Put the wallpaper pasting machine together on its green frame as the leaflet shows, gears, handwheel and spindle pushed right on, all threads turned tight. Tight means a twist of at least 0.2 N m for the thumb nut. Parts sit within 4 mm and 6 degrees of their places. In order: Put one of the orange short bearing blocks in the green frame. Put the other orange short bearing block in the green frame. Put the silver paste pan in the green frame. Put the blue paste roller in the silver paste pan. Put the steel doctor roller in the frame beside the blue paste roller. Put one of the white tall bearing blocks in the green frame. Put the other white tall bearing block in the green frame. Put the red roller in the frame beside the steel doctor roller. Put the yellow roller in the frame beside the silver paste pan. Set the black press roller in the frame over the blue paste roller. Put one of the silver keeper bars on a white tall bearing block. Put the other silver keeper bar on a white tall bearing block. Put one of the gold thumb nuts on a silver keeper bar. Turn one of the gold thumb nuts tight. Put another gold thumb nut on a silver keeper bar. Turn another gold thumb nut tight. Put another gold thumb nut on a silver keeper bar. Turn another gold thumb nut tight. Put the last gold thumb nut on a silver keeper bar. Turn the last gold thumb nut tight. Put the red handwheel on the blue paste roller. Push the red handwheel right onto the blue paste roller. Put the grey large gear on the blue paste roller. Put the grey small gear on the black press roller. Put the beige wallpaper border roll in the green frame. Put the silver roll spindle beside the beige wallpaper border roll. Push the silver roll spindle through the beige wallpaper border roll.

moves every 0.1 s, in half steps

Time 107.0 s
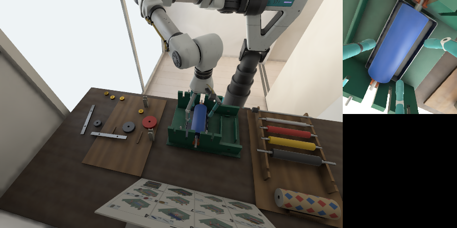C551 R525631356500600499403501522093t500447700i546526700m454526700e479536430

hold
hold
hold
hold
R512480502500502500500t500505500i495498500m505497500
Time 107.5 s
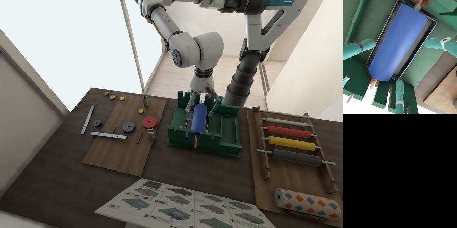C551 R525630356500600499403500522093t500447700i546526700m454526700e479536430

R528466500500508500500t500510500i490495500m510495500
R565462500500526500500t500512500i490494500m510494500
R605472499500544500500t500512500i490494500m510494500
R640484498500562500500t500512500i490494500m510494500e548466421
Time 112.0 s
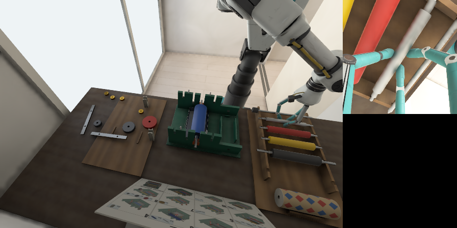C551 R626647354500600500523500597024t500482703i516510700m484510700e552529373

Ri498492498m503492499
hold
hold
hold
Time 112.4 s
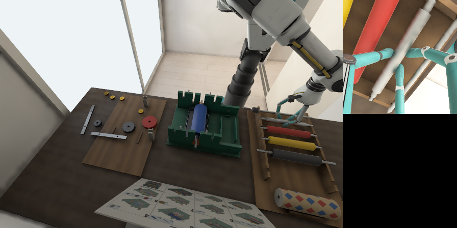C551 R626647354500600500523500597023t500481703i515508699m485508700e552529373

R502478501
R502456501
R502430501
R499412502
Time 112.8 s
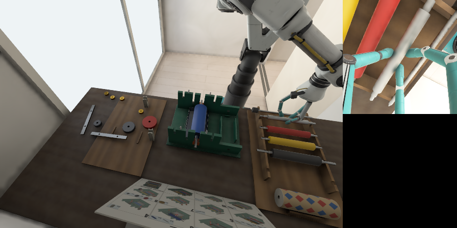C551 R626641354500600500523500597023t500481703i515508699m485508700e551526374

R493392502
R485378503
R463376503501508498500
R439388504503518497500
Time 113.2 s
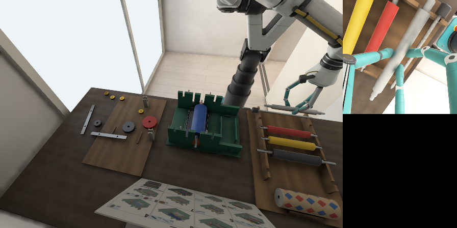C551 R622623354500600500525500597023t500481703i515508699m485508700e545517379

R402420504507536495500e393462556
R373450505508552491500
R349476506511564491500
R339488508510570488500
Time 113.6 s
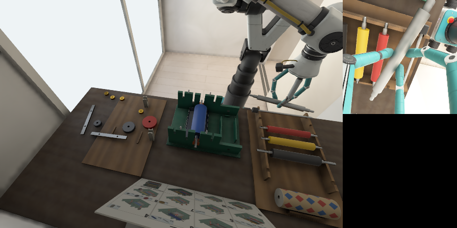C551 R602615355506600503551494586023t500481703i515508699m485508700e525512389

R335494507512572489500
R336496509512574489500e360528604
R336498509512574489500e363550610
R336498509512574489500e374556616
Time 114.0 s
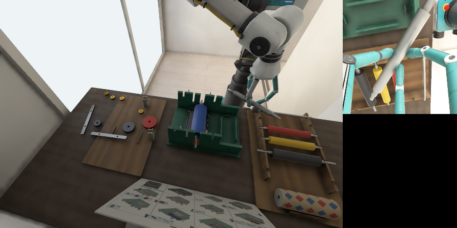C551 R575615356515599505580485558023t500481703i516508699m485508700e501517405

R336498509512572489500e378580620
R335498510512572489500
R335496510512572489500
R335494510510572488500e428568620
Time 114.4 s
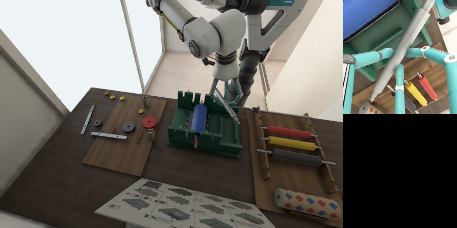C551 R548615357524597503595476520023t500481703i516508699m485508700e483529425

R336496511511572491500e440566614
R342500511511570491500e454558605
R367514509509558492500
R403528507507542495500
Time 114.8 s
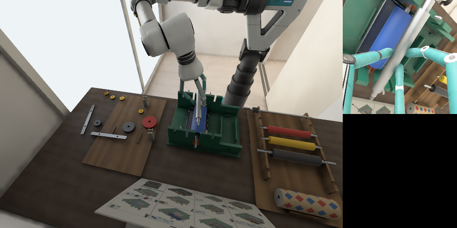C551 R524616358531595499594470483023t500481703i516508699m485508700e475538442

R444542505504524498500
R476546503
R493532502
R502516501
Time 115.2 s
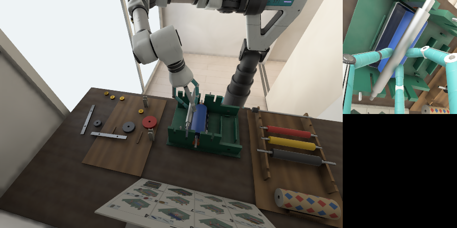C551 R519623358531595498592469476023t500481703i516508699m485508700e473542445

hold
hold
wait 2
R504496501497500500500
R503498500
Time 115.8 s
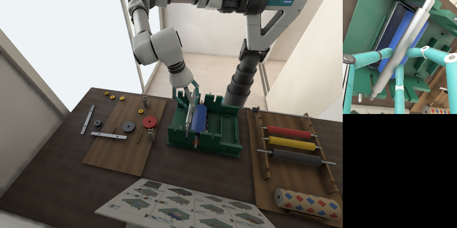C551 R519624358531595497592470476023t500481703i516508699m485508700e473542445

R503502500496500502500
R502504501
R502504501
R502504501
